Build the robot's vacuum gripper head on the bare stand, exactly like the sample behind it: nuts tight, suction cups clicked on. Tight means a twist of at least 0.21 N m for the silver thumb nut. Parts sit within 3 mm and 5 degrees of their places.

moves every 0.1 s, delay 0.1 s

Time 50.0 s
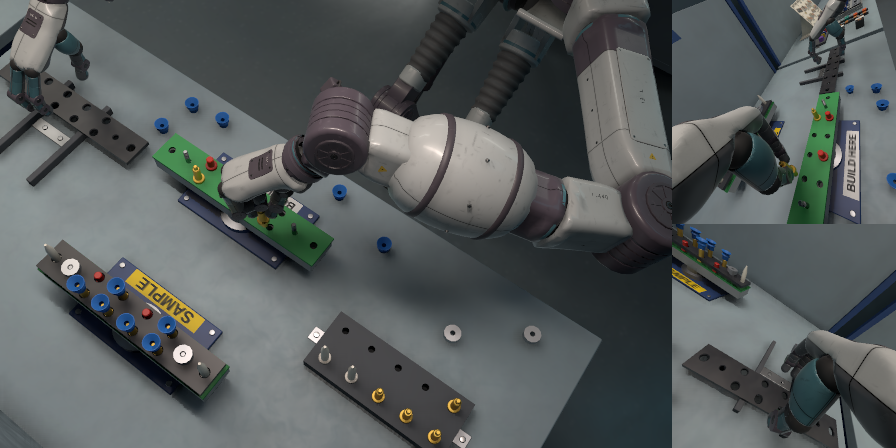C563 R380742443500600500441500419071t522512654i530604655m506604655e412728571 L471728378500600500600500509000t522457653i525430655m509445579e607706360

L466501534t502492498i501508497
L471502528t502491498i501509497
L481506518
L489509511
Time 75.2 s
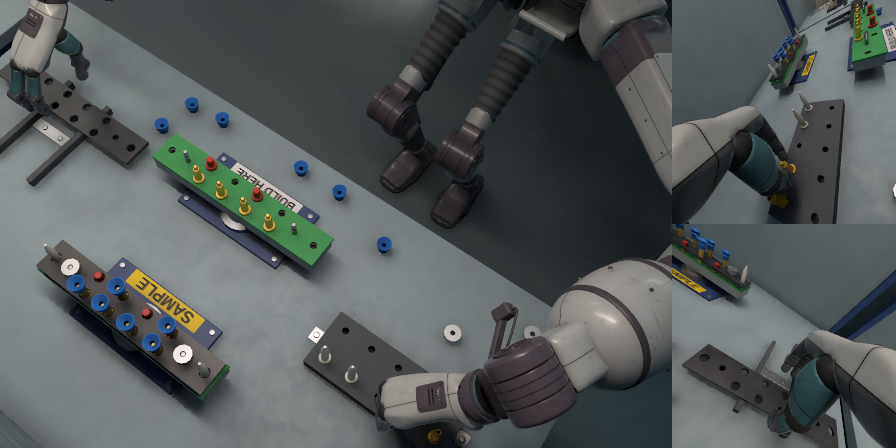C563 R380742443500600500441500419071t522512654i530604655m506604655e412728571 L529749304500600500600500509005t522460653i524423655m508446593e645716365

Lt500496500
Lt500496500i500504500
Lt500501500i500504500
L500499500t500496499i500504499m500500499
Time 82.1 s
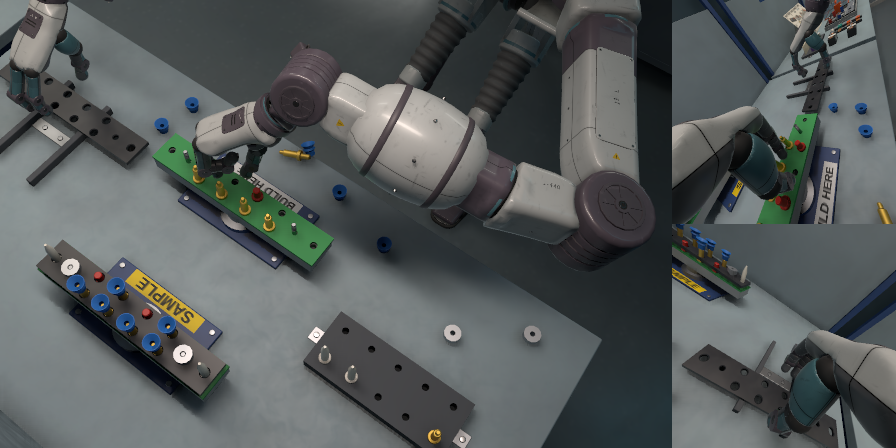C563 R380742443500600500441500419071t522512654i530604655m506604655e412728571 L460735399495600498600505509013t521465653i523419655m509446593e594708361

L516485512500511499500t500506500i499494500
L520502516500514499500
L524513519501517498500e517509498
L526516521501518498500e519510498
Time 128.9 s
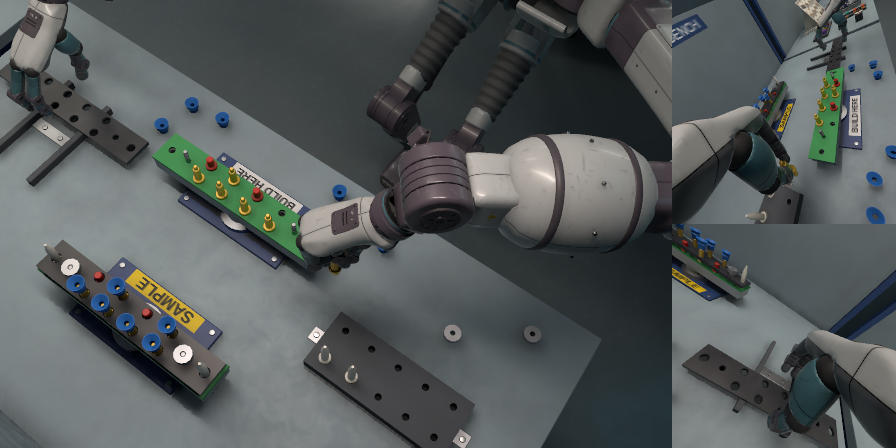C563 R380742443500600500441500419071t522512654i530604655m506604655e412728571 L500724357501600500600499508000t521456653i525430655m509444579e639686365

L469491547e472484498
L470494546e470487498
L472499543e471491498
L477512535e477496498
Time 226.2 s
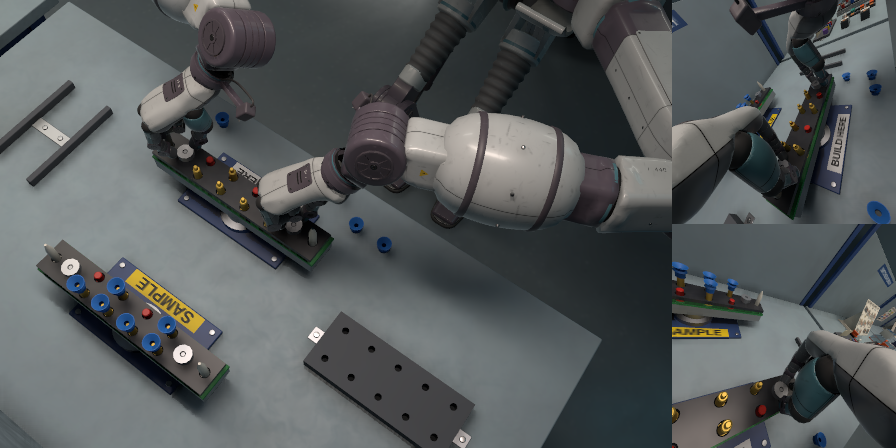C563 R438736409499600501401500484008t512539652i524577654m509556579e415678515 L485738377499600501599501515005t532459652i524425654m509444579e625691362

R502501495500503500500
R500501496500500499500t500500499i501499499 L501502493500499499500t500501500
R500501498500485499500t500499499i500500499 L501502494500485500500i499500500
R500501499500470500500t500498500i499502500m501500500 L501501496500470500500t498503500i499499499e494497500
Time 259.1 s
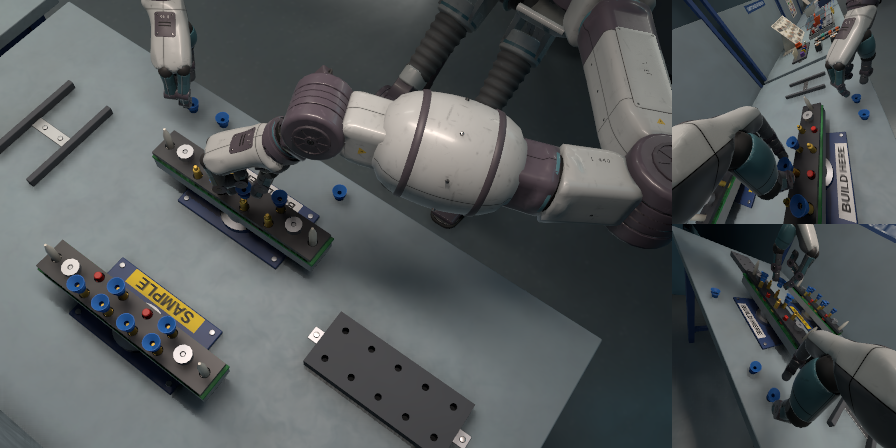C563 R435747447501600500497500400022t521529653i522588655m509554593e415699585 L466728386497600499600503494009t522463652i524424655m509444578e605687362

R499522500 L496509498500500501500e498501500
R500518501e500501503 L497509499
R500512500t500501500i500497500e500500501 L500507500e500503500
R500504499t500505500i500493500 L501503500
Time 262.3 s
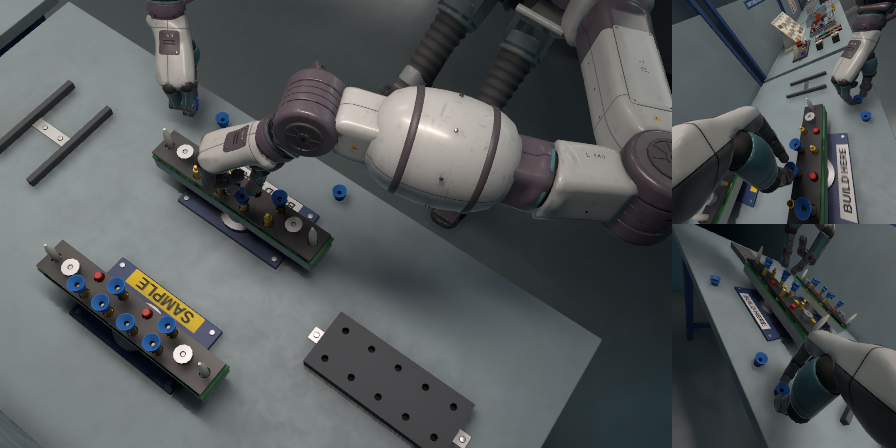C563 R434756447500600500497500400007t521538652i524576654m509555579e414701585 L465726385500600500600500494001t521458654i524427655m509446592e603686362

L500506500t501493498i501507498m500500497
L500508500t500499500i500501500m499500501
L500509500e501500500
L500510500
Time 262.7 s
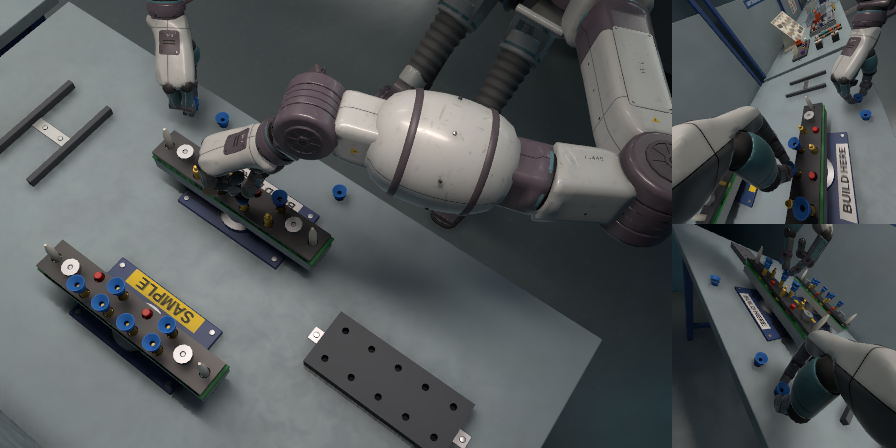C563 R434756447500600500497500400007t521538652i524576654m509555579e414701585 L465728385500600500600500494000t522453653i525431654m508446592e603686362

L501512499t500498499i500502499m500500499
R500502500t501506499 L500515499t500496499i500504499m501501496
L500515499t500498499i500503499
L501514499t500498500i500502500m500500497
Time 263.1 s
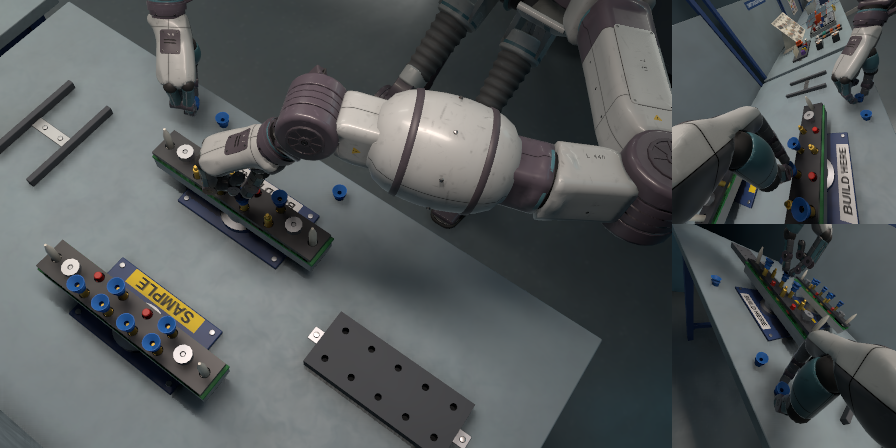C563 R435756447500600500497500400007t521538652i524575654m509555579e415700585 L465728386499600500600501495000t522453653i525431654m509446591e603686362

L501508499t500503500i500498500m500500499
Rt501508498i501492498 L501502499t500511501i499490501m500499502
L500497499t500516501i498484500m500500504
L500493500t500517501i498483501
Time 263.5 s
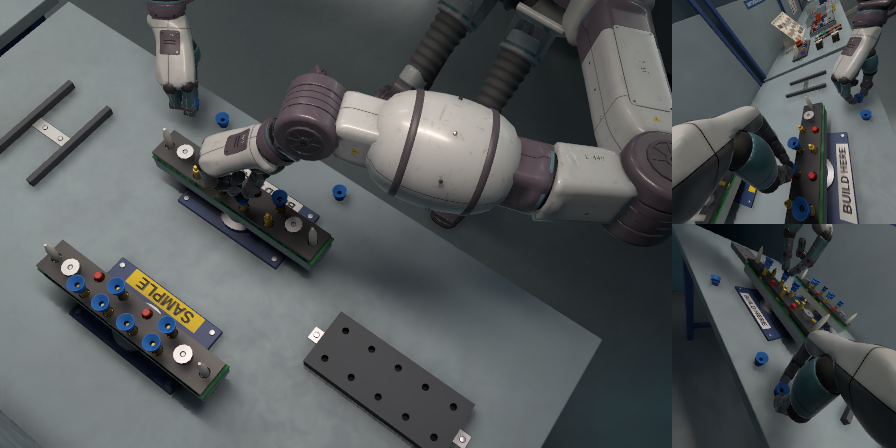C563 R434756447500600500497500400007t521538653i524575654m509555579e415701585 L465728385500600500600500494000t522457653i524428654m509446590e603686362

L500493500t500510500m500500502
Lt500504500i499497500
hold
L500502500t500499500
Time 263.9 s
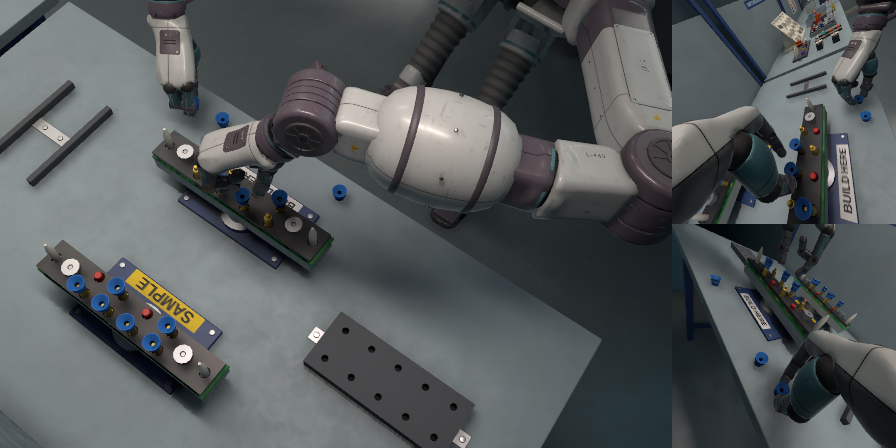C563 R435756447500600500497500400007t521538652i524575654m509555579e415700585 L465726385500600500600500494020t521470653i522414655m509446593e603685362

L500506500t500499500
L500510500
L500511500
L500511500t500498500i500502500e500500500
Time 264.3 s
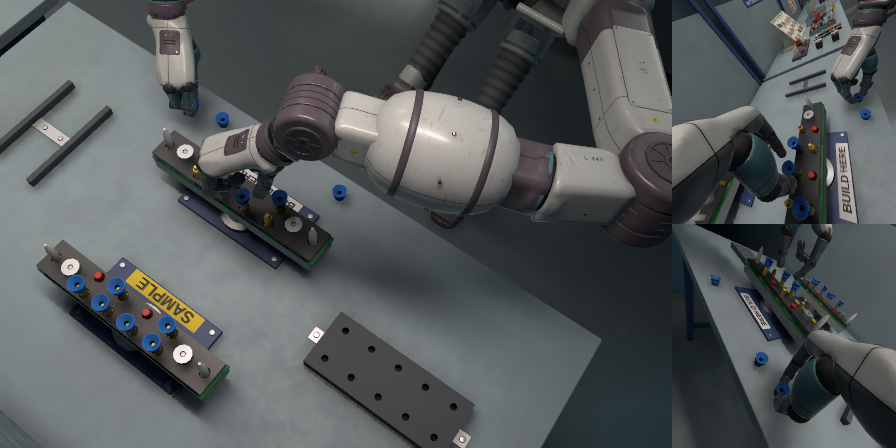C563 R434756447500600500497500400007t521538652i524575654m509555579e415700585 L465729385500600500600500494019t522469653i522414655m509446593e603687362

L500508500t500495500i501505500e501499500
L500504500t500491500i501508500
Lt500495500i501505500
L500500500500501500500t500496500i501505500
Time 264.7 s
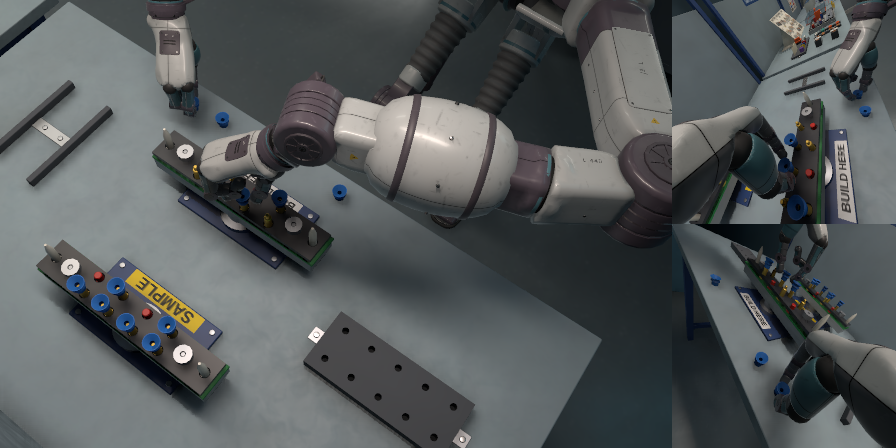C563 R434756447500600500497500400007t521538652i524575654m509555579e414701585 L465732385500600500600500494011t522464653i523420655m509446593e603687362

Lt500499500i500501500
L500500500500500500500t500495499i500504499m500500499
Lt501492498i501507498m500501496
Lt500490497i501509497
L500498500t500490497i501509497m500500496
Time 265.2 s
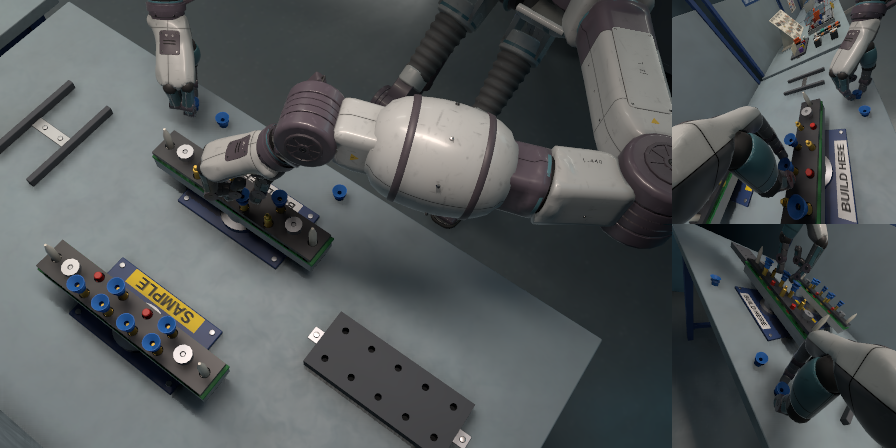C563 R434756447500600500497500400007t521538652i524575654m509555579e415701585 L465732385500600500600500494008t522463653i523422655m509446592e603687362

L500497500i501509498m500500496
L500495500m500500496
L500494500m500500496
hold
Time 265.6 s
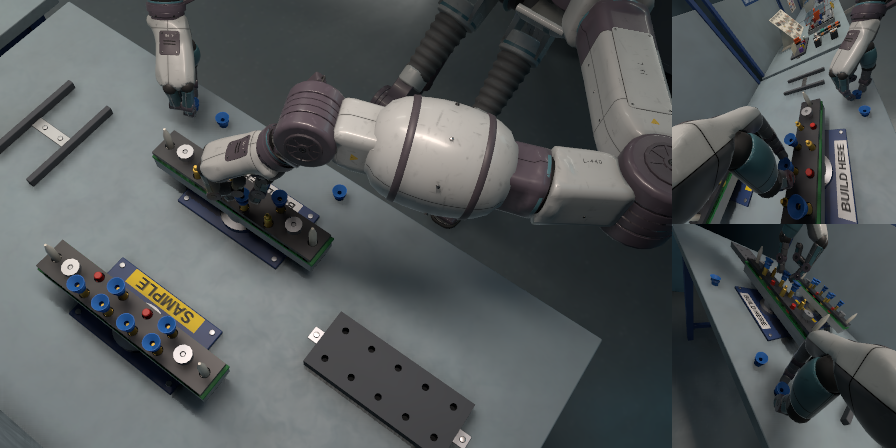C563 R434756447500600500497500400007t521538652i524575654m509555579e415701585 L465732385500600500600500494008t522462653i523423655m509446586e603687362

Lm500500496
hold
Lm500500496
Lt500493498i501507498m500499498
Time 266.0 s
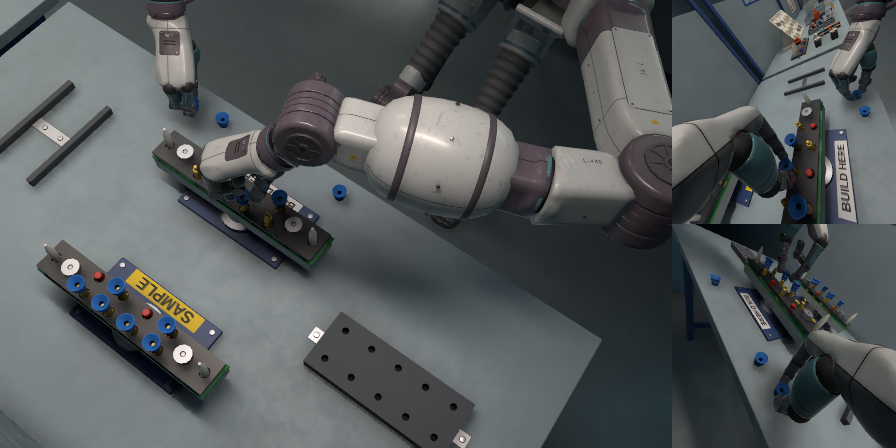C563 R434756447500600500497500400007t521538652i524575654m509555579e415701585 L465731385500600500600500494008t522462653i523423655m509446582e603687362

L500497500t500497499i500502499m500500501
L500498500t500501500i500499500
L500499500500501500500
Li500499500m500500501
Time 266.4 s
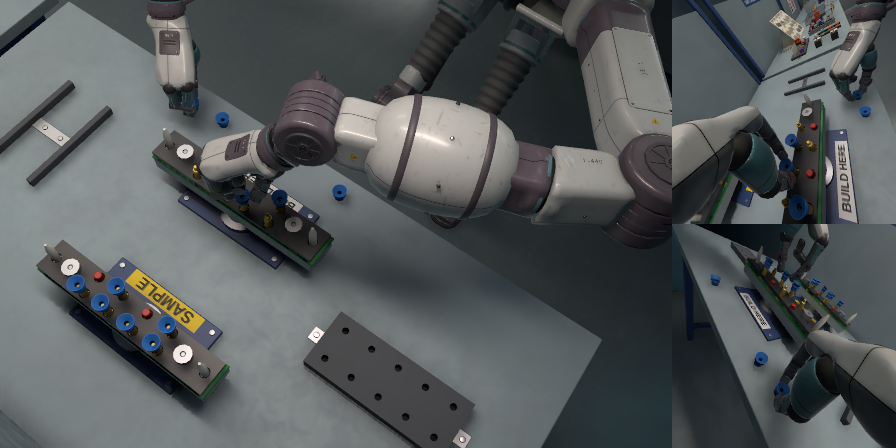C563 R434756447500600500497500400007t521538652i524575654m509555579e414701585 L465731385500600500600500494010t522464653i523422655m509446581e603687362

Lt500501500i500499500
Lt500503500i499497500
Lt500506500i499494500m500500503
Lm500502504
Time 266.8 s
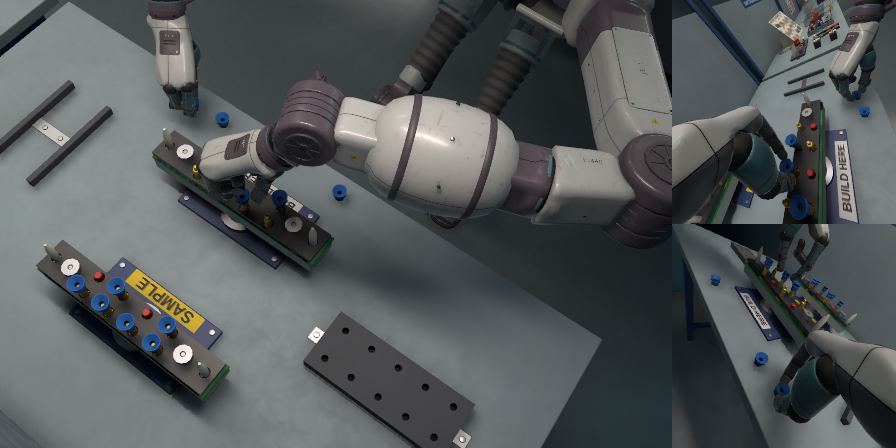C563 R434756447500600500497500400007t521538652i524575654m509555579e414701585 L465731385500600500600500493013t522466653i523419655m509446582e603687362

Lt500503500m500502505
R500499500 L500500500m500501504
R500493499500499500500 L501494501t500499500
R501484496 L503487502t500499500m500500503
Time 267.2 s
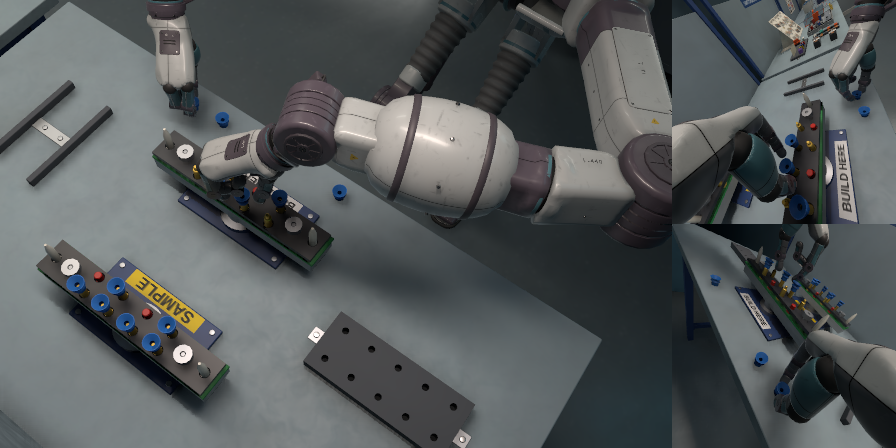C563 R434755447500600500497500400007t521538652i524575654m509555579e414701585 L465731385500600500600500493019t521470653i522414655m509448588e603687362

R503473486500497500500 L510481505500497500500t500501500i500498500m500500503
R505465476500494500500 L520480508500494500500m500499502
R507460465500492500500 L531488512500491500500m500499502e528486502
R509461459500490500500 L539502515500488500500m499499501
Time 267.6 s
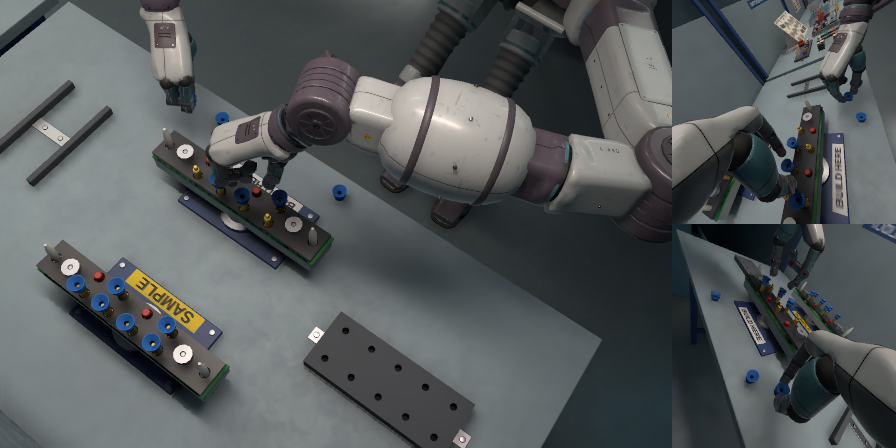C563 R436744440501600500503500400007t521538652i524575654m509555579e413698579 L471723388500600500600500499020t521470653i522413655m509448591e606684362

R510466454500489500500 L542517517500487500500m499499502
R510471452500488500500e494484445 L541527517500488500500m500499501
R511477448500488500500e496485443 L539532517500489500500m500499501
R511481448500488501500e499488442 L538533516500489500500
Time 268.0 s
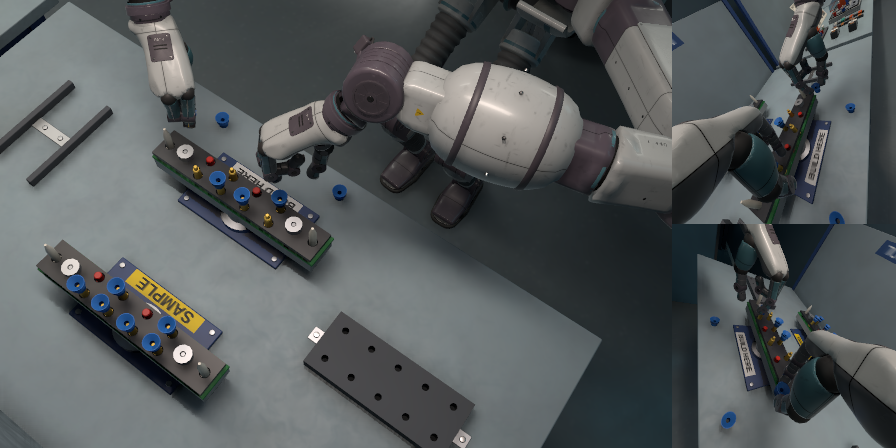C563 R440730421501600500520500402007t521538652i524575654m509555579e409691558 L488731395500600499599500517021t521471653i522412655m509447592e622683363

R510489453500489500500e501493448 L536532516501489500500
R508494461499491500500e502497459 L533529514501490499500
R505500473499494500500 L523519510500493499500
R503504485499496500500 L514512507500496499500
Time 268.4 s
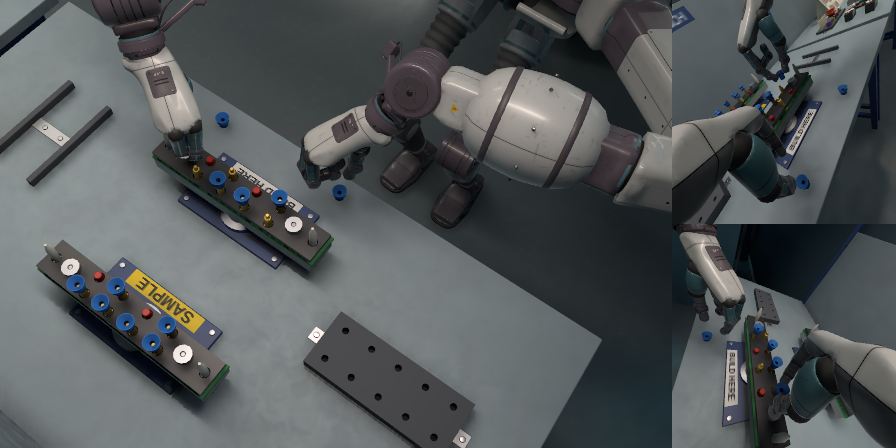C563 R444725402500600501534500406007t521538652i524575654m509555579e410687536 L503743401500600500595500531021t521471653i522412655m508446593e634689363

R501504494 L506506504
hold
L500500500500500500500
hold
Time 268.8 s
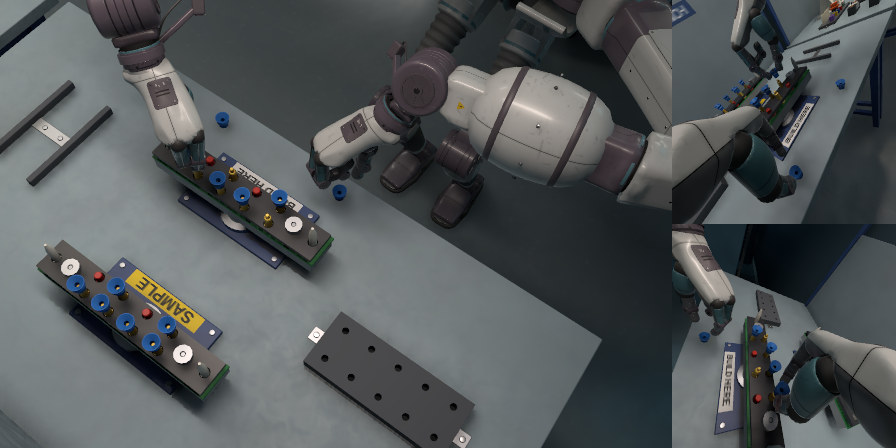C563 R444726399501600500536500407008t521538653i524576655m509555579e410688532 L505746402500600500594500534021t521471653i522412655m508446593e636690364

hold
hold
hold
R500501499 L499505500
R500503498 L499512499
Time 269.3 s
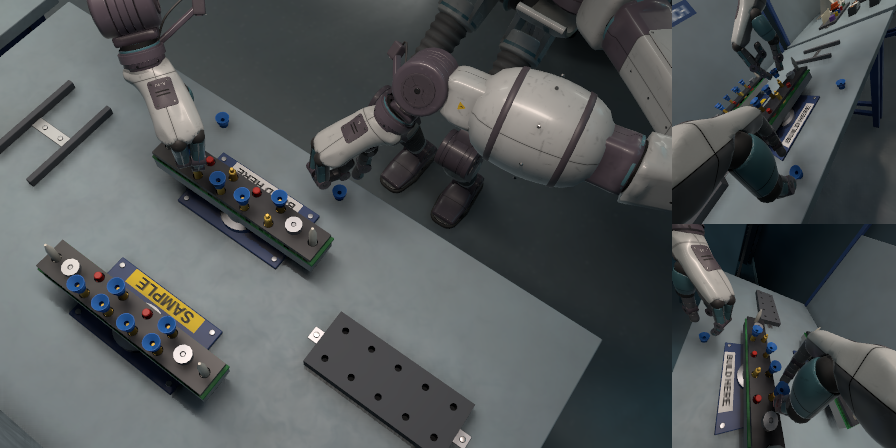C563 R445726399501600500536500407008t521537653i524576655m509555579e410688532 L505746402500600500594500534021t521471653i522412655m508446593e636690364

R499507496 L499521499e498507499
R498509494 L499525499500501500500e499508499
R499509496 L499522499
R500507500 L500515500t500498500i500504500
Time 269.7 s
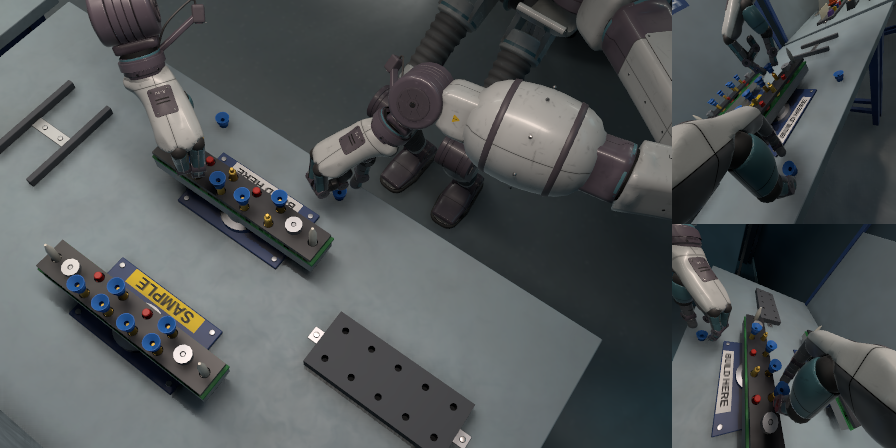C563 R444729398501600500536500407008t521537653i524576655m509555579e410689531 L505754402500600500594500533021t521471653i522412655m508446593e635693363

L501508500t500494500i501507500
Lt500491500i501510500
Lt500490500i501507500
Lt500496500i501507500
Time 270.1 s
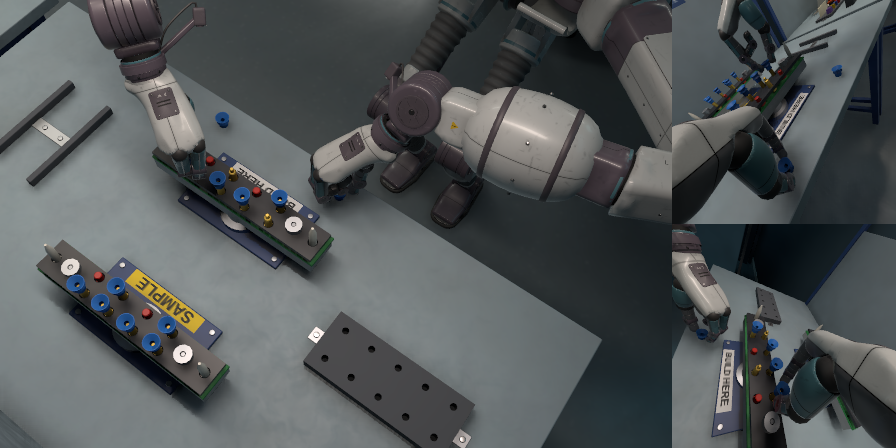C563 R444730398501600500536500407008t521537653i524576655m509555579e410689531 L505757402500600500594500533011t521464653i523420655m508446593e636695363

Lt500500499i500503499
Lt500498499i500506498m500500499
Lt501493498i501508497m500500496
Lt501490498i501509498
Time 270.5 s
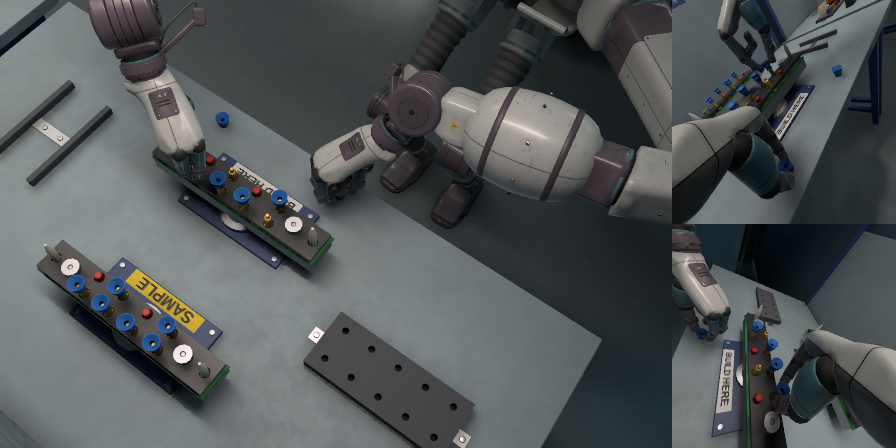C563 R444730398501600500536500407008t521537653i524576655m509555579e410689531 L505757402500600500594500533009t521464653i524423655m508446592e636695363

Rt502506499i501494499 Li501507498m500500496
Rt500502500i500498500 Li501508498m500500496
Rt500499500i500501500 Lt501491498m500500496
Lm500500496
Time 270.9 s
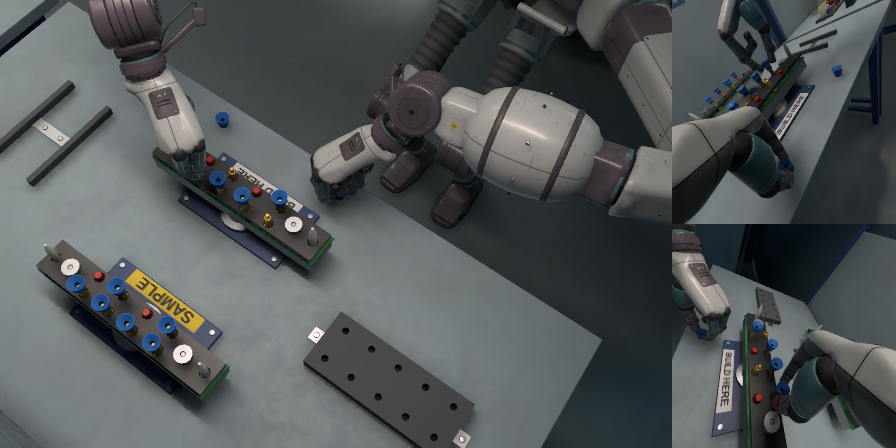C563 R444730398501600500536500407009t522536653i523577655m509555579e410689531 L505757402500600500594500533007t521462653i524424654m509446587e636695363

Rt500499500
Rt500499500i500501500 Lt502491498m500500496
Rt500497500i500503500
Rt500494500i499507500m500500502 Lm500500496
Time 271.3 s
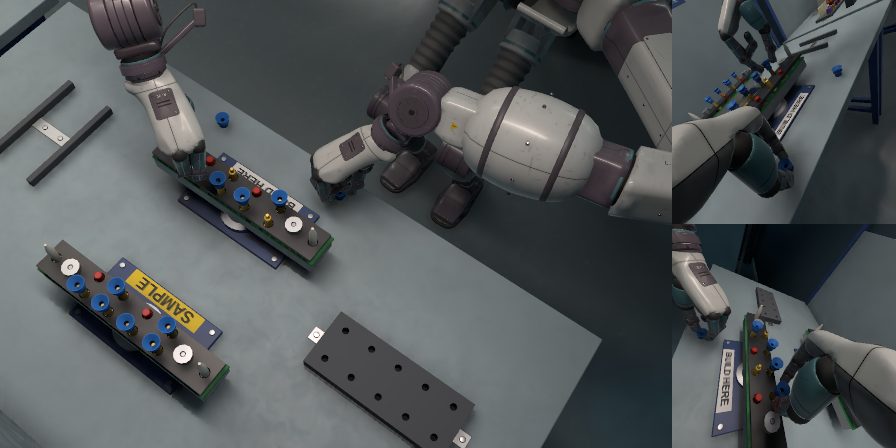C563 R444731398501600500536500407011t521535653i524578655m509555579e410690531 L505757402500600500594500533007t521462653i524424655m509446583e636695363

Rt500495500m500497505
Rt500498500m500500507 Lm500499498
R500499500t500501500m500500507
R500495500m499500508
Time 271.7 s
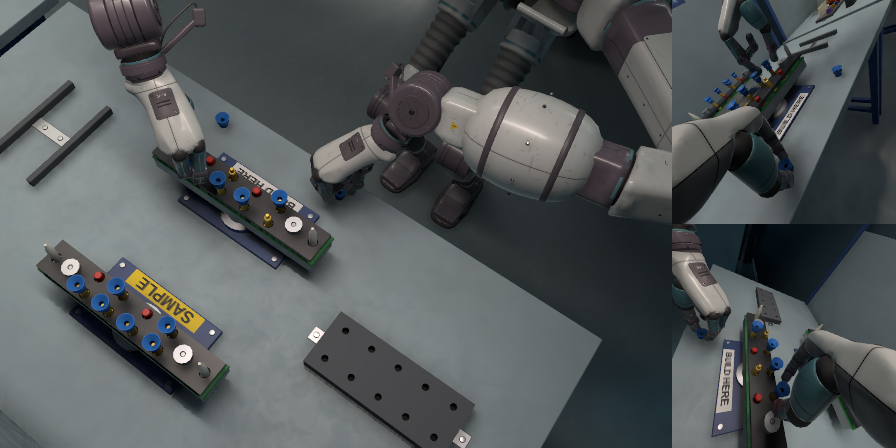C563 R444731398501600500536500407019t521530653i523585655m509554585e410690531 L505757402500600500594500533007t521462653i524424655m509445579e636695363

R500490501500500501500i500497500m499500507
R501486501t500505500i501494500
R501486501t500508500i501491500
R501491500t500511500i501489500
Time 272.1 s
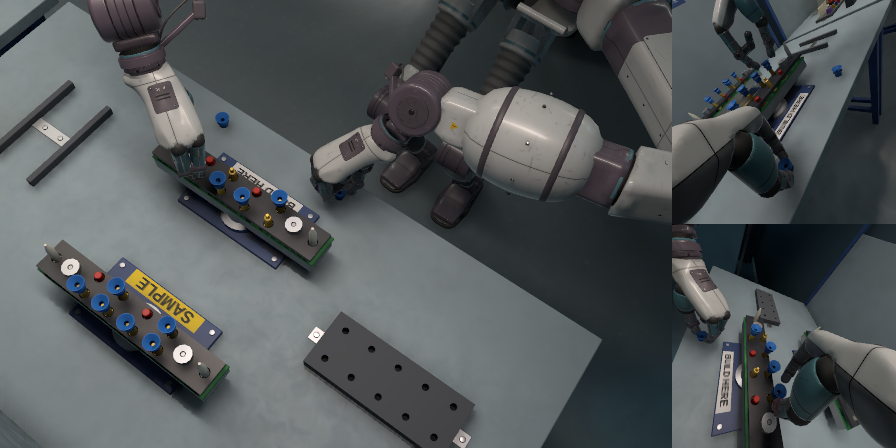C563 R444726398500600500536500407014t521533653i523581655m508554592e410688531 L505757402500600500594500533007t521462653i524424655m509445579e636695363

R500497500t500510500i501494500
Rt500503500i501495500
R499502500t500503500
R500505500t500499500i500497499
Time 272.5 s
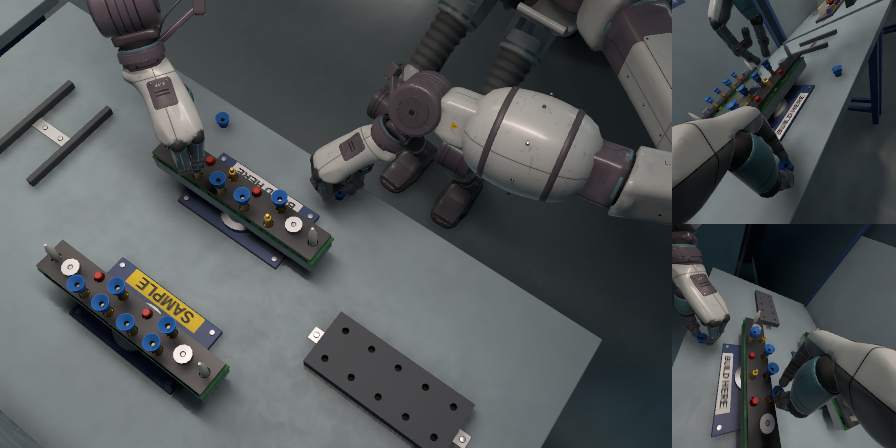C563 R444725398500600500536500407000t521543653i524573655m508554593e410687531 L505757402500600500594500533007t521462653i524424655m509445579e636695363

R500508500t500504499i500494498m500500498
R500509500t500501500i500499500m500500501
R500510501t500501500i500499500m501500500
R499513501t500503499i500497499m500500499
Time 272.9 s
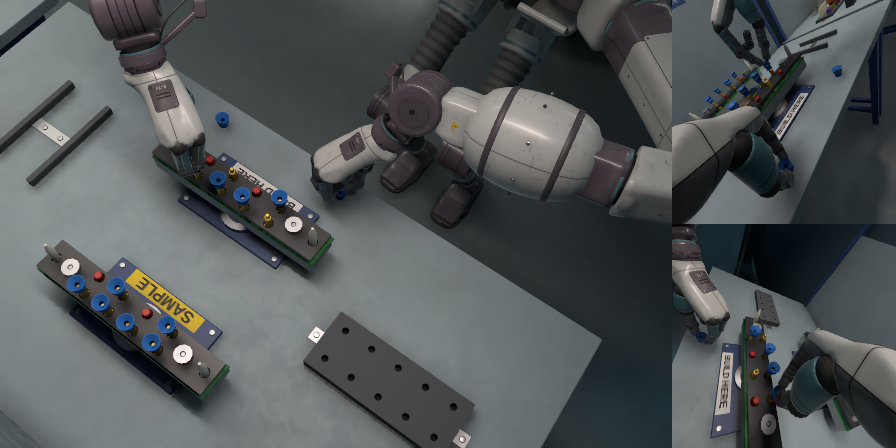C563 R445726398500600499536499407000t521545653i525569654m508554592e410688531 L505757402500600500594500533007t521462653i524424655m509445579e636695363

R499516501t501507498i501493498m500499496
R499516501t501508498
Rt501506498m500500497
R499510502t500501499i500499499m500500499e500498500
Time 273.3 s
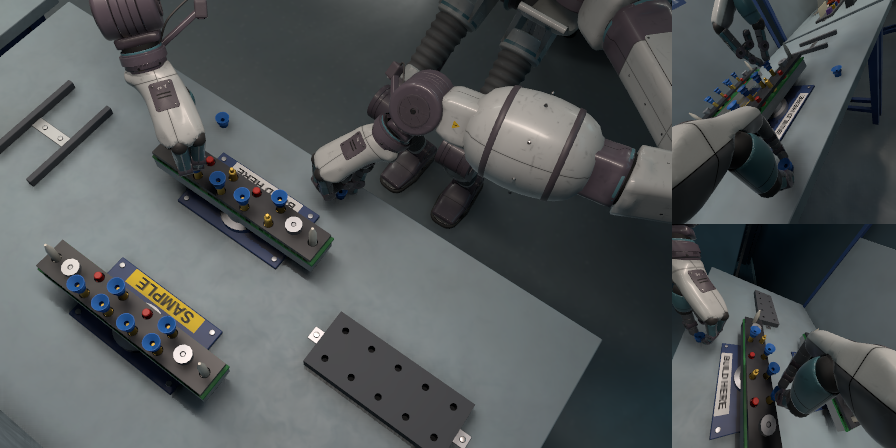C563 R445727398500600498536498407000t521546652i525568654m508554589e410689531 L505757402500600500594500533007t521462653i524424655m509445579e636695363

R499504502t500492501i499510501m500501502
R499499501t500485501i498516501m500500504
R499495501t500484501i498517501m500500503
R500494500i498513501m500500502
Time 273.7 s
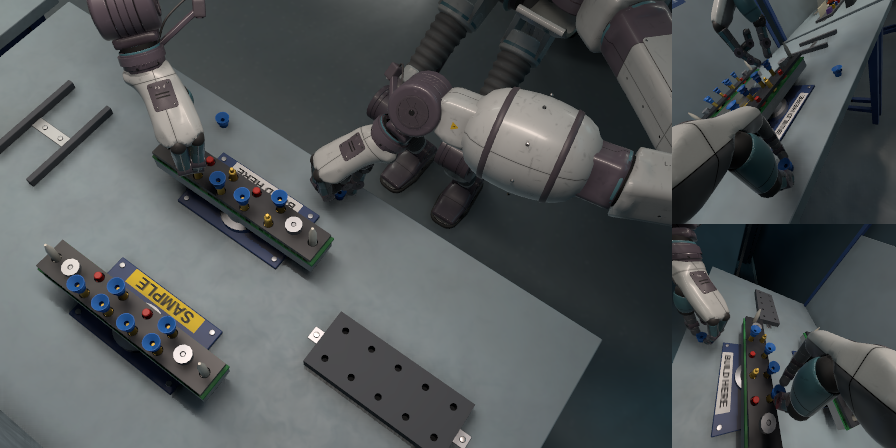C563 R444726398500600500536500407009t521537653i524579655m508554591e410688531 L505757402500600500594500533007t521462653i524424655m509445579e636696363

R501496500t500496500i499504500m500500501
hold
R500501500
R499506500
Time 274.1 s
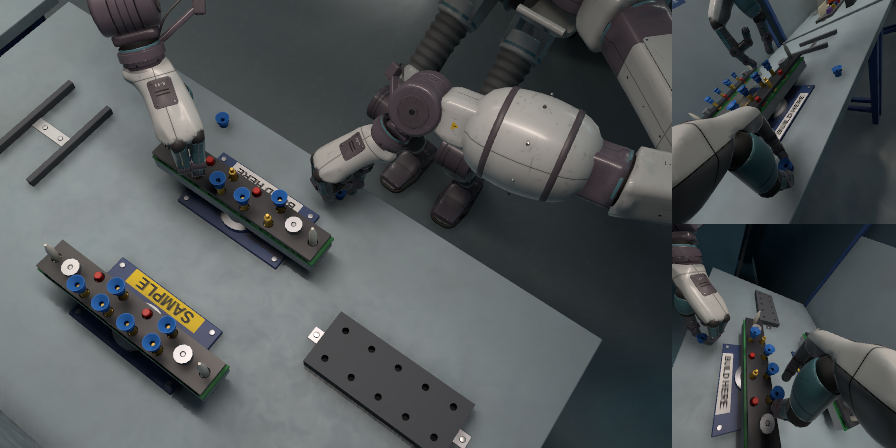C563 R445725398500600500536500407019t521530653i522586655m508554592e410687531 L505757402500600500594500533007t521462653i524424655m509445579e636695363

R500510500
R500512500
R500511500t500502500i500498500
R500508500t500506500i501494500 Lt503491497i501507498
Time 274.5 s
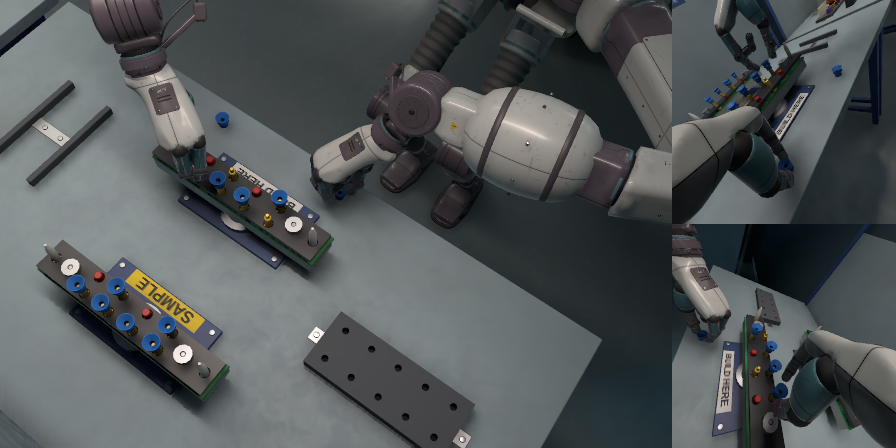C563 R444729398500600500536500407019t521530653i522586655m508554593e410689531 L505757402500600500594500533007t521462653i524424655m509445579e636695363

Rt500509500i501491500
R500501500t500509500i501494500
Rt500503500i501494500
Rt500500499i500498499
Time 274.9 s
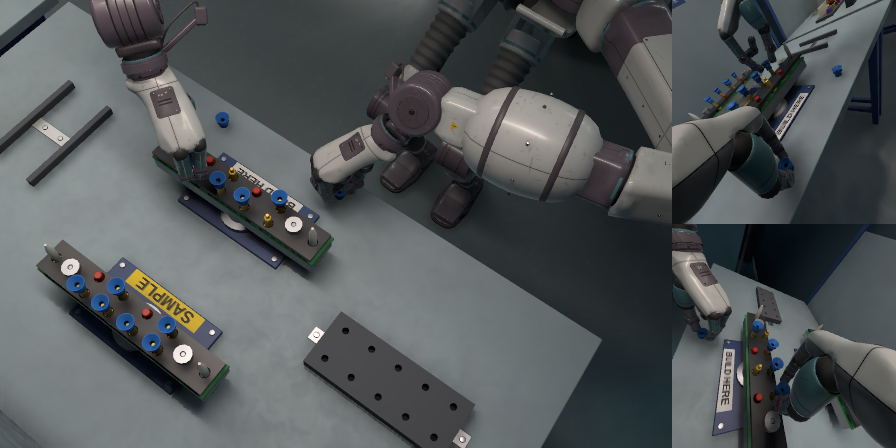C563 R444730398500600500536500407009t521537653i523579655m508554593e410690531 L505757402500600500594500533007t522461652i524424655m509445579e636695363

Rt501503498i501494498m500500498
Rt501507498i501491497m500499496
Rt501508498
R500498501m500500496
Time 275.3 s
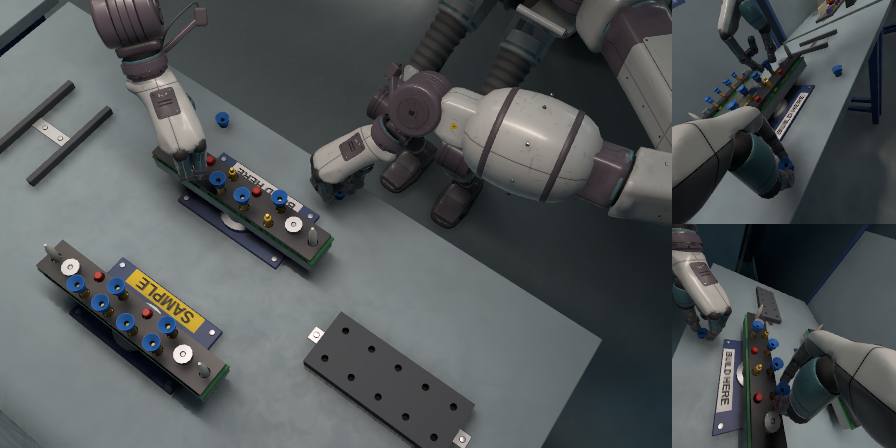C563 R444731398500600500536500407008t522537652i524577654m508554590e410690531 L505757402500600500594500533007t523461652i524424655m509445579e636695363

R500497501m500500496
R500496500m500500496
R500494500m500500496e501493499
Rm500500496e501493500 Lt501492498i501508498
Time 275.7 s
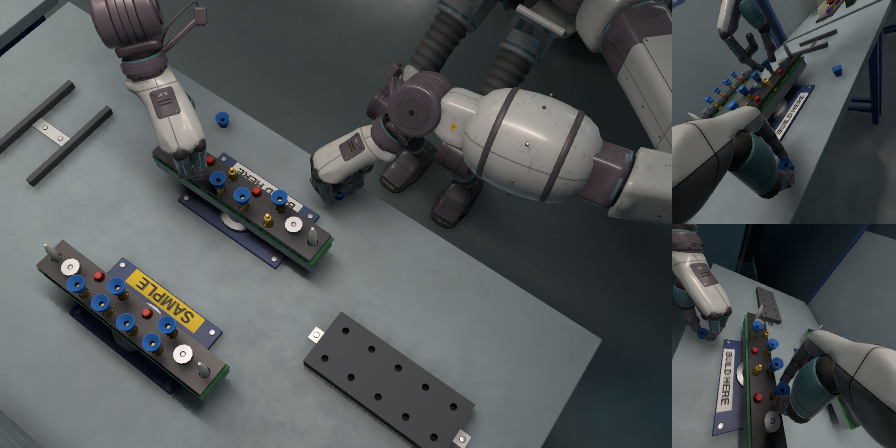C563 R444730398500600500536500407008t522537653i524577654m509554585e410690531 L505757402500600500594500533007t523461652i524424655m509445579e636695363

hold
Rm500500496
hold
Rt500506499i501494499m500501498
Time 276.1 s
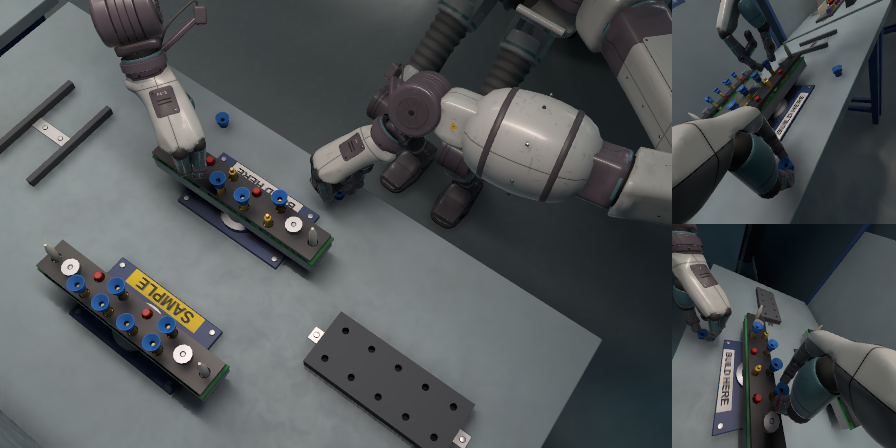C563 R444730398500600500536500407008t522537653i524577655m509554581e410689531 L505757402500600500594500533007t522461652i524423655m509445579e636695363

R501498501t500502500i500498500m500500501
R501500501t500499500i500501500m500500502
R500500500500501500500
R500500500
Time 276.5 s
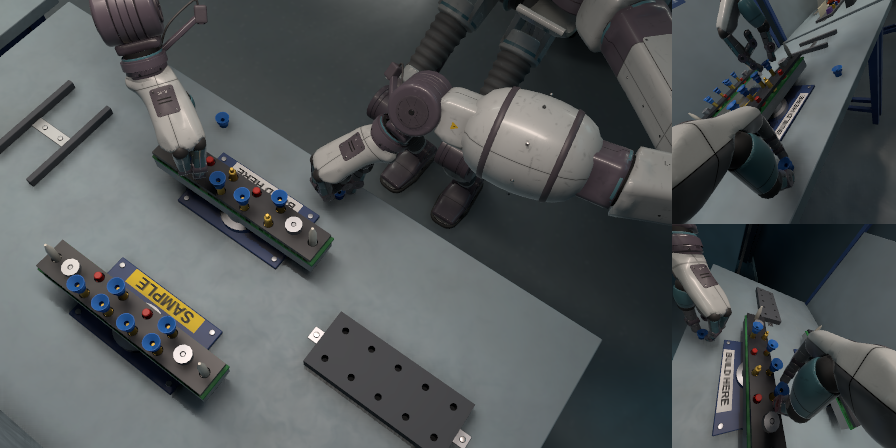C563 R444730398500600500536500407010t521536653i523579655m509554581e410689531 L505757402500600500594500533007t522461652i524423655m509445579e635695363

Rt501499500i500501500
Rt500497500i499503500
Rt500495500i499505500
Rt500496500m500500502 Lt500493499i501509498
Rt500498500m500500506
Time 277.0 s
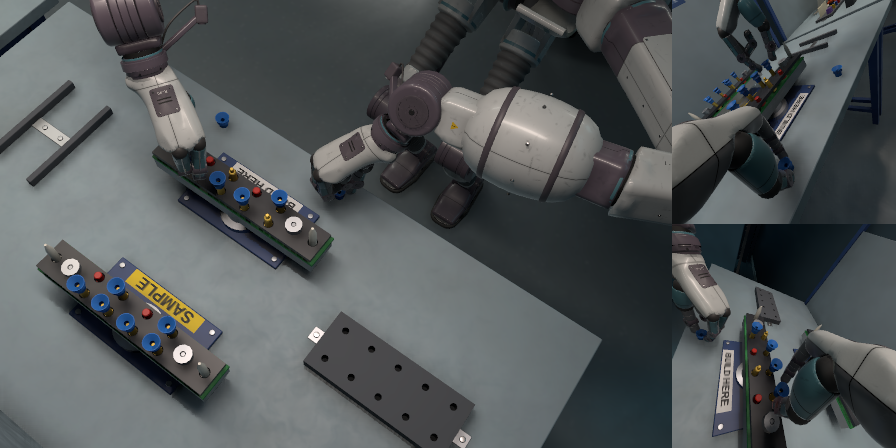C563 R444729398500600500535500406014t521533653i523582655m509554582e410689531 L505757402500600500594500533007t522461652i524423655m509445579e636695363

R500500500i500502500 L500499500
R500495500m500501505 L499494500
R500488501500501500500t500499501m500502504 L498487499
R501484507500502500500t500498501i500502500m500500503 L494476495500502500500e498486501
